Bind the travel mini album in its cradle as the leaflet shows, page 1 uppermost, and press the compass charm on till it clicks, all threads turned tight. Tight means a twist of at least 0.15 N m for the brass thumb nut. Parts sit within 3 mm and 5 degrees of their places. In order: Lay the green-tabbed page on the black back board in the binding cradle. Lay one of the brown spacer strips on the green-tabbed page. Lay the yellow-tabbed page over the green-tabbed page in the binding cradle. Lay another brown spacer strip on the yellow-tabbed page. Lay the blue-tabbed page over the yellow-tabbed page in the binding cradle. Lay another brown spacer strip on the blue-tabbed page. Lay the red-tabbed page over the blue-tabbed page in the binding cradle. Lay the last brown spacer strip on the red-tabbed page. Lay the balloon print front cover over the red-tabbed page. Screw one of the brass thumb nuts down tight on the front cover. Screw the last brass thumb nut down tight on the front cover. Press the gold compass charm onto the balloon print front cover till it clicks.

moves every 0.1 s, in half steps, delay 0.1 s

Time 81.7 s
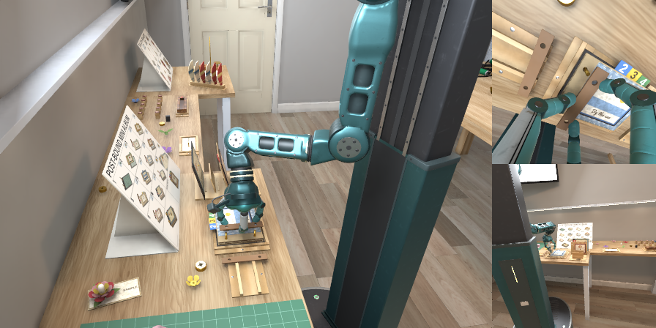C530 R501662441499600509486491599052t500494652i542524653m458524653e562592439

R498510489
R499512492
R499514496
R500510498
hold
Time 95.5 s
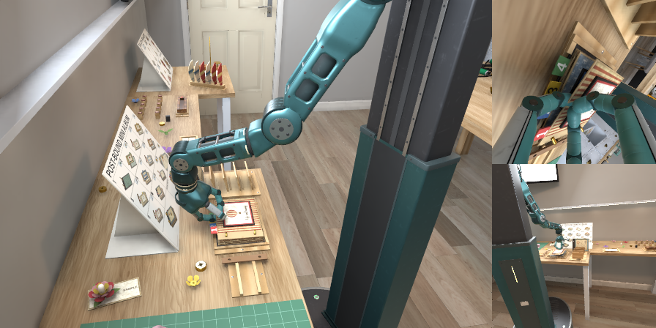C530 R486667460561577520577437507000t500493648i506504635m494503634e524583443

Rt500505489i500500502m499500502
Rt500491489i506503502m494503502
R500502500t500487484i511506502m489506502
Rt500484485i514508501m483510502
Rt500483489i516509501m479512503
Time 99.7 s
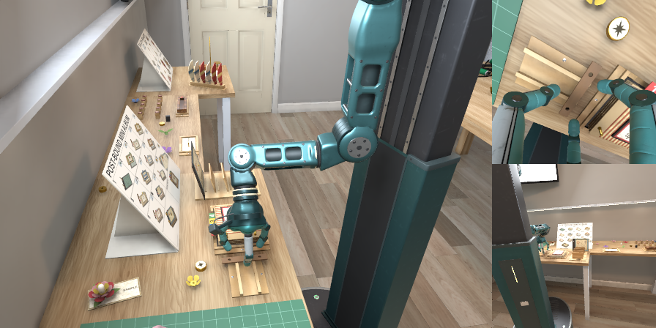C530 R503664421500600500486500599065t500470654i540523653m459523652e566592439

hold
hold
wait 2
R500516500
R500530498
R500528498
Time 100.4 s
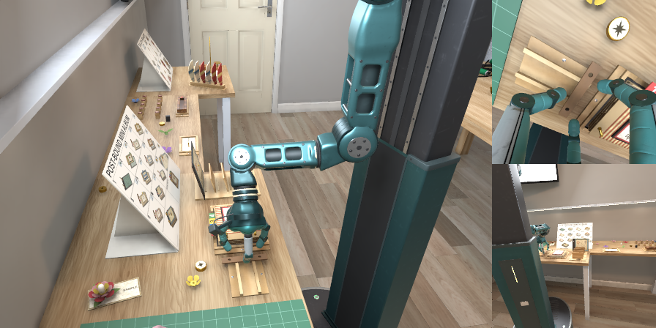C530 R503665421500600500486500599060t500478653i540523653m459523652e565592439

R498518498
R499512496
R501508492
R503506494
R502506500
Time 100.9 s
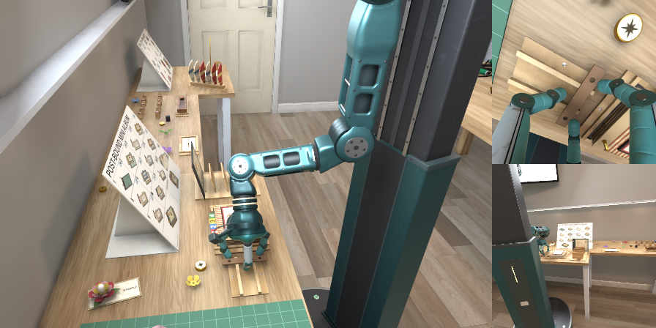C530 R503670420500600500486500599060t500478653i540523653m459523652e564592439

R500506502
R498504502
hold
hold
R502500500
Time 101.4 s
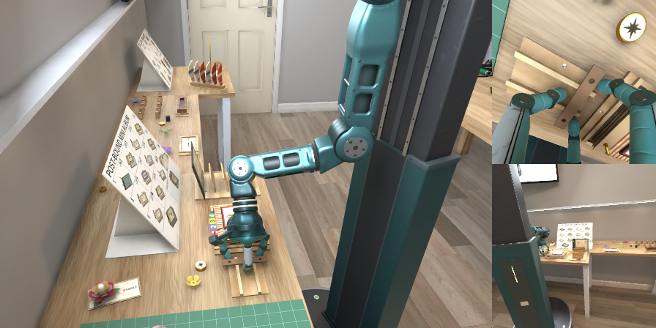C530 R503672420500600500486500599060t500478653i540523653m459523652e563592439

hold
Rt500510500
Rt500516497
Rt500517496
Rt500512496
Rt500515494
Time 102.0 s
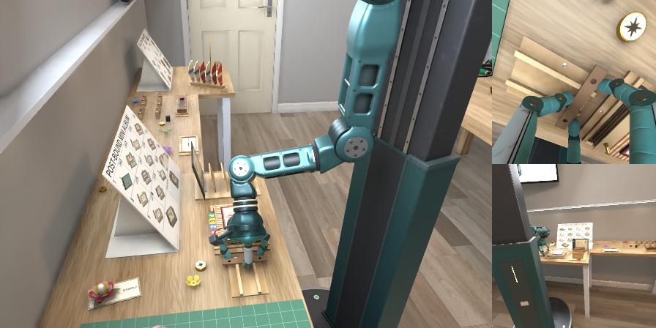C530 R504672420500600500486500599052t500491651i540523653m459524652e564592439

Rt500519490m502499500
Rt500520489i498499499
Rt500519490i496498500m504498500
hold
Ri495498500m505498500
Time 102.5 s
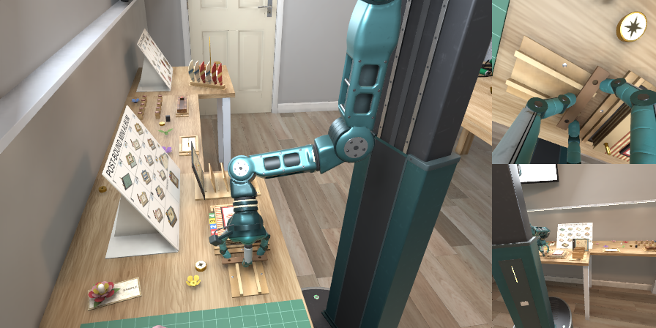C530 R504672420500600500486500599052t500495652i542524653m458524652e564592439

hold
hold
R500478500
R500456502
R498450510502500500500
R496460524504500501500
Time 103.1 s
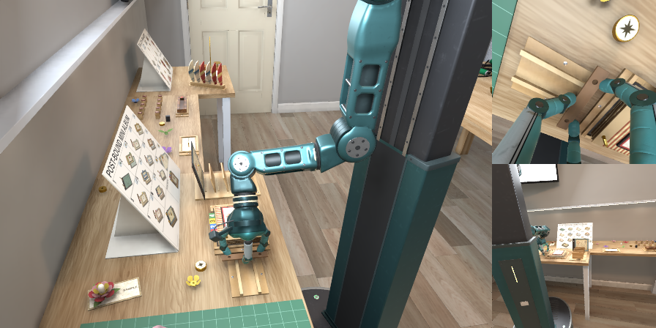C530 R504667420500600500486500599052t500494652i542524653m458524653e565592439

R493476548506500501500
R489492571508500499500
R486500585510500500500
R489502581512500502500
R492500551508500501500
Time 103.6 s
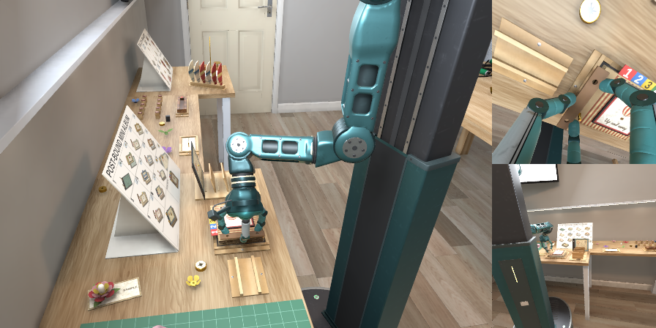C530 R502661435499600505486495599052t500494652i542524653m458524653e564592438

R498500520
R500500502
hold
hold
hold
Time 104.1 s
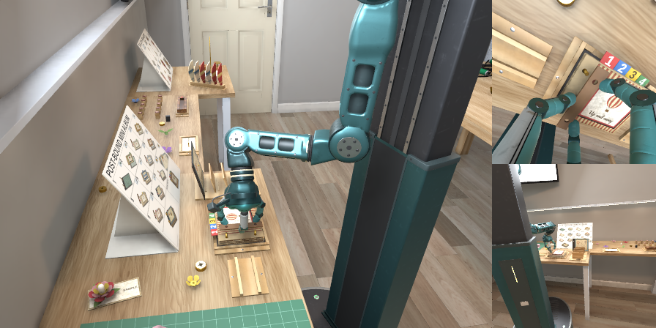C530 R501662441499600508486491599052t500494652i542524653m458524653e563592439

R499504496
R500506490
R501506486
R502508488
R501512492
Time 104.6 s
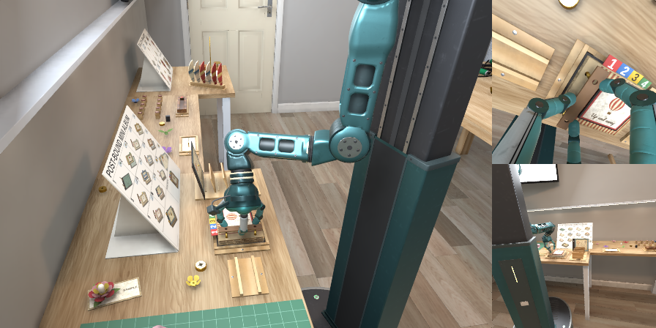C530 R501662440499600509486491599052t500494652i542524653m458524653e563592439

R500514498
R500508500
hold
hold
R500506500
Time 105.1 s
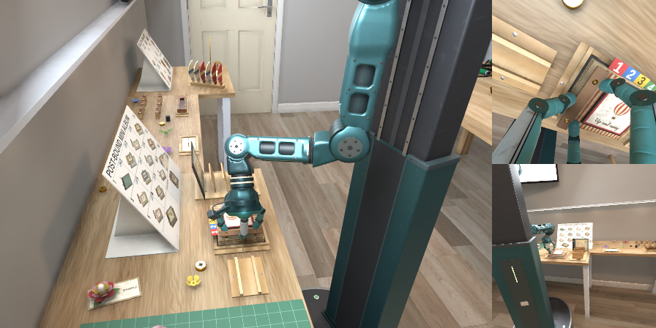C530 R501665439499600509486491599052t500494652i542524653m458524653e563592439

R500512500
hold
hold
hold
Rt500490499i510506500m489506500
Ri516509499m483510499
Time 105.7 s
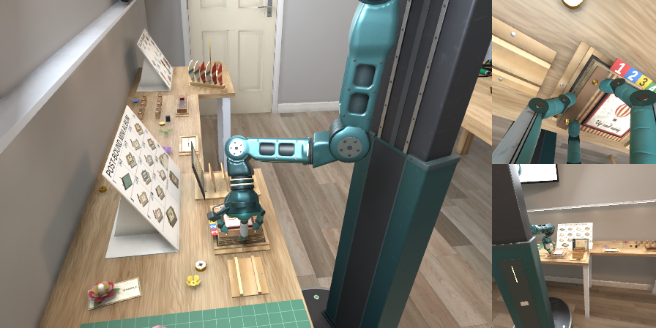C530 R501666439498600509486491599052t500494652i542524653m458524653e562592439

Rt500491498i518510499m482510499
Rt500493500i516509497m484509497
Rt500497502i501500500m500500499
R500500500i492496501m508495501
Ri489494501m511494501
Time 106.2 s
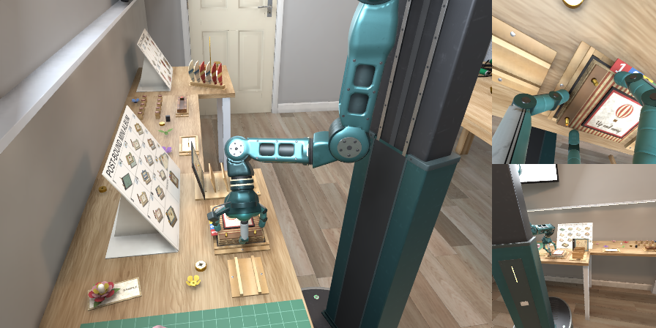C530 R501666439499600509486491599089t500482651i561535651m439535651e562592439

Rm507496501
Ri495497500m504497500
Ri496498500m505497501
Ri496498500m507496501
Ri496498501
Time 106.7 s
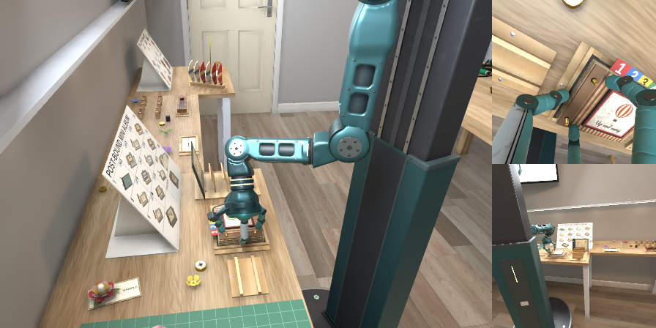C530 R501666439499600509486491599072t500482653i550529652m449529652e562592439

Ri499499501
Ri501501500
R500496500498502500500t500488500i498499500m502499500
R497464504495512503500t500481491i493496499m506497499
R494432511490524508500t500487486i490494499m510494496
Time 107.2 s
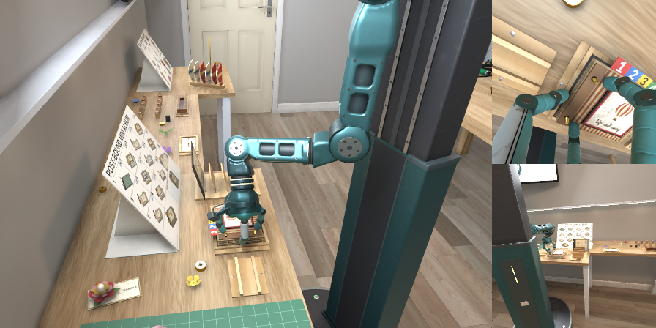C530 R501666439499600509486491599069t500480653i548528653m454527653e562592439

R487434528488532512500t500496486i490494495m510494494
R480454543488534512500t500505492i490494490m510494490
R474466552488534512500i489494486m511494487
R469468555488532512500i490494489m510494490
R467470555488532510500i491495494m509495495
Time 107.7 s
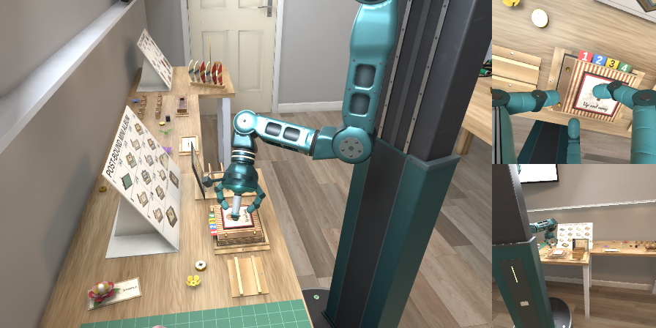C530 R497652447490600499513502599050t500471637i531518642m470518642e565592437

R469472555488534510500t500501500i491495498m508495499
R471474556490534512500t500502500i490494500m510494500
R469476557490532512500t500505500i495497500m505497500
R469480559488532512500t500507500i495497500m505497500
R466482563488534512500t500504500
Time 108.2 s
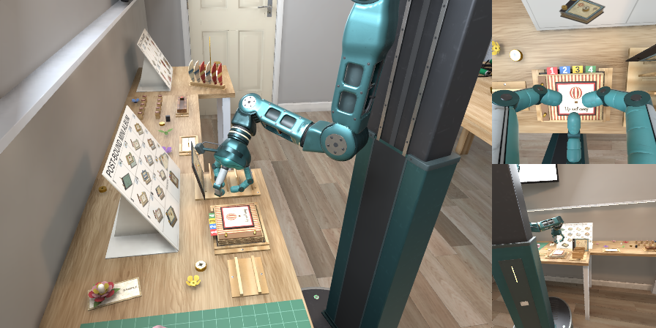C530 R488645461479597493541516590027t500475637i517510637m483510637e559592440

R466484563490534510500t500504500
R464486564490532510500t500504500
R465490567490532512500t500500499i499499499m501499499
R465492567488534512500t500502498i496497497m504498497
R463492566488534512500t500502500i499500500m500500499
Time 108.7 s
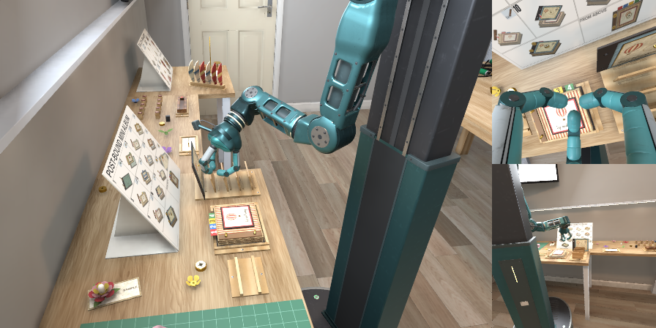C530 R479640479466594490563530571018t500481637i515508637m486508637e554591448

R461492568490532512500t500502500i498499499m502499499
R463494568490532512500t500504498i496497497m505497497
R463494568490534512500t500501500i501501501m499501501
R463494568490534512500t500500501
R463494566490534512500
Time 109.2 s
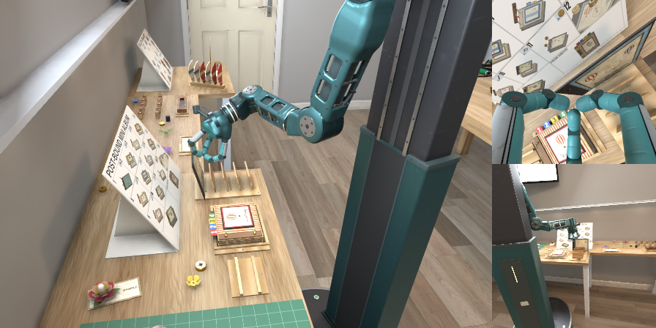C530 R468638497454588492577545545010t500485635i511506634m490506634e548589457

R463494568488534512500
R466494563490530510500
R479496539495520507500
R494498513
hold
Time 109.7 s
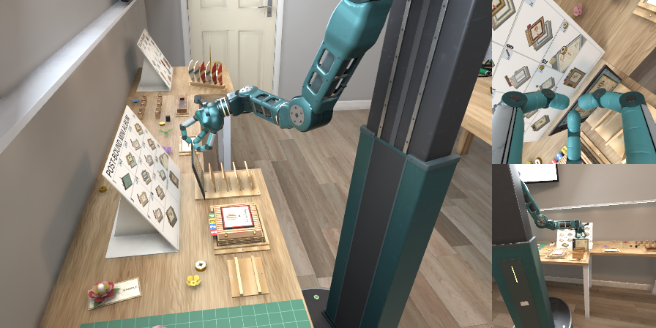C530 R459637513444583497581555519015t500484636i514508636m486508636e543586465

hold
hold
hold
Rt500493508i493496502m507496502
Ri490494495m510494495
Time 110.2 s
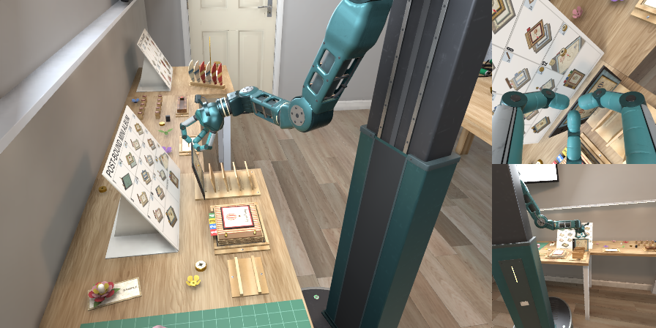C530 R460637513444583498581555518015t500484636i514508636m486508636e544586464

R500500500i489494493m511494493
Rt500497503i489493491m511493491
Ri490494492m510494493
hold
Ri489494492m511494492
Ri489494491
hold
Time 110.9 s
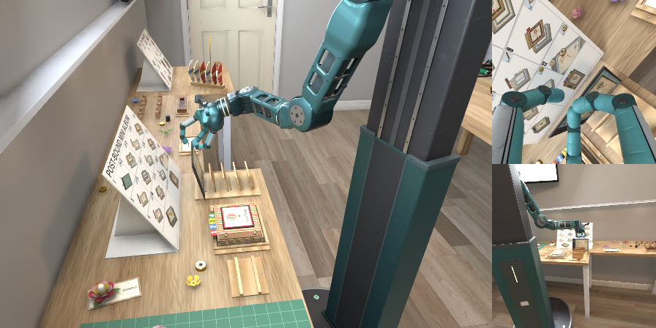C530 R460637513444583498581555518009t500476646i506503635m494503635e544586464

Rm511494491
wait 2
R500524500
R502544500500500498500
R504546501
R504534501
R504520501
hold
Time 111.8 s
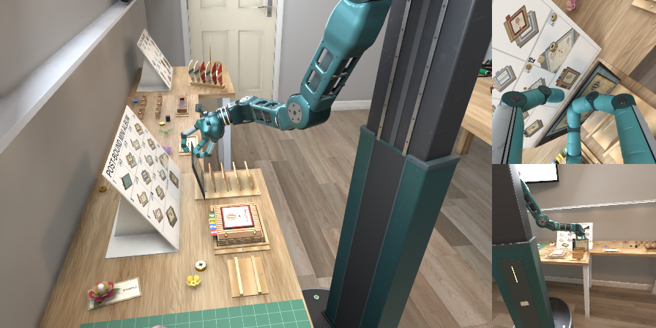C530 R460645513445583498582555518009t500476646i506503635m494503635e542585466

hold
hold
Rt500511504
Rt500514500
Rt500516498
Rt500519494
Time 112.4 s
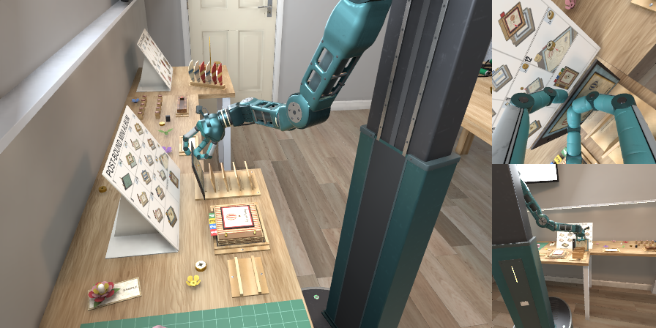C530 R460646513445583498582555518003t500485648i506503635m494503635e542585466

Rt500521490
Rt500522487
Rt500522487i488493488
Rt500522487
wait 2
R497472485500500502500i488494490
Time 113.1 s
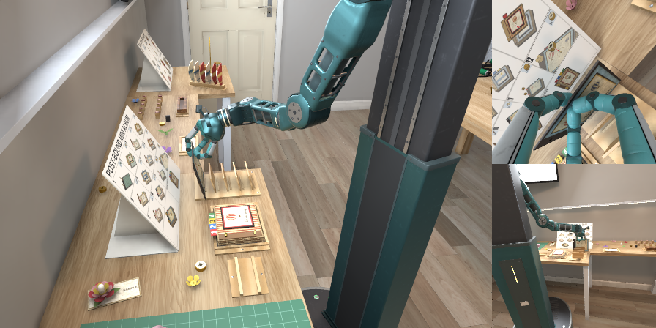C530 R460646513444583498581555519000t500493650i506504634m494503634e542585466

R494442466499500504500
R497440438501498496500
R508458414501498486500
R512474405502500476500
R512484405504500470500
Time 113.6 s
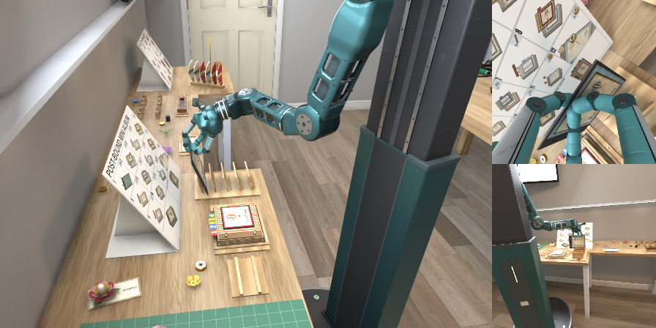C530 R460635502447585498583552519000t500494650i506504634m494504634e548589455

R509490408504500466500
R509496410505500464500
R510500414505500464500
R511504419505500464500
R513512431505500464500
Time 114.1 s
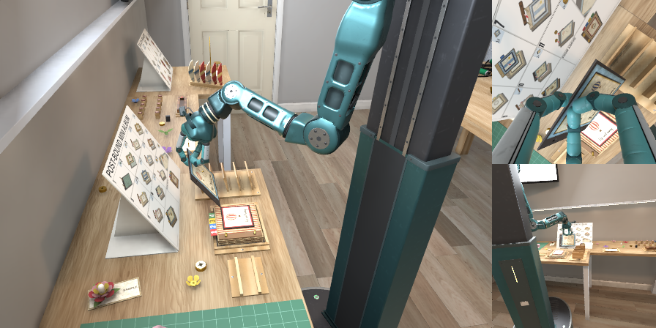C530 R464634477475597503595524521000t500494650i506504634m494504634e551591445

R515522444505500462500
R518534459505500462500
R520540467505500464500
R523542476505500464500
R524542480505500464500
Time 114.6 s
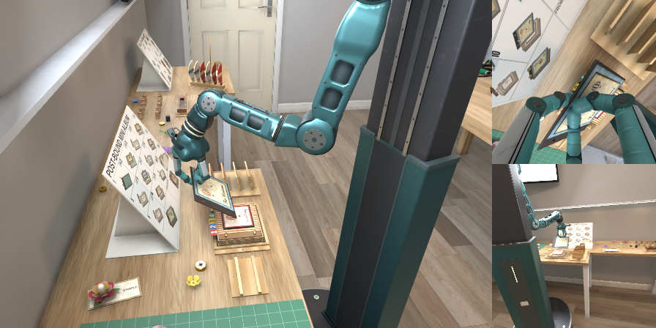C530 R469641463508599508597490521000t500494650i506504634m494504634e544590444

R527544487505500462500
R530544493505500462500
R531546498505500464500
R533548500505500464500
R534550502505500464500
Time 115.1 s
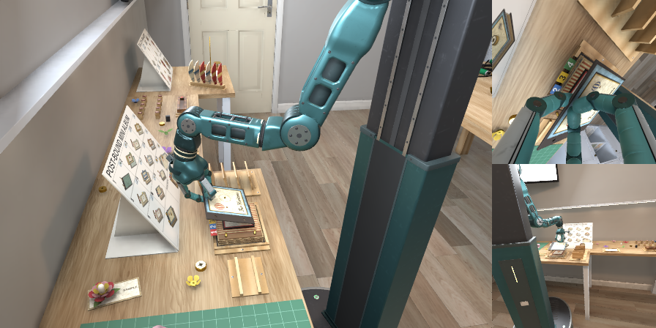C530 R477652460541590512588457520000t500494650i506504634m494504634e534588444

R532546504506500467500
R522528502504500480500
R508508501501500494500
R502500500
hold
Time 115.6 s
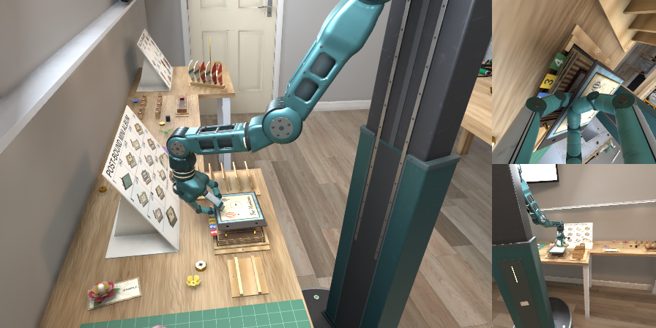C530 R484661461560578515576438518000t500494650i506504634m494504634e525584445

R500500500502500500500
R498506498510504502500
R498512498518508503500
R500514498514506503500
R500512498508504501500
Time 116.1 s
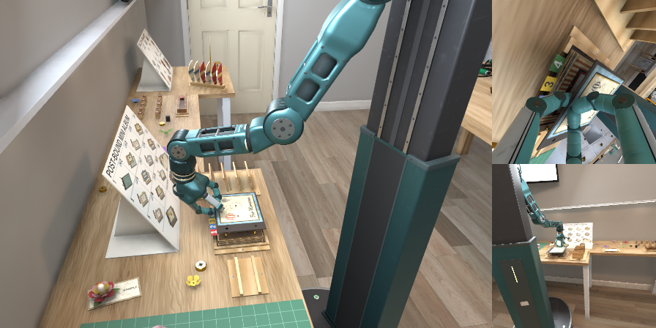C530 R484662461560578518578438511000t500494650i506504634m494504634e525584444

R500510500
R500510500
R500508500
hold
R500500500
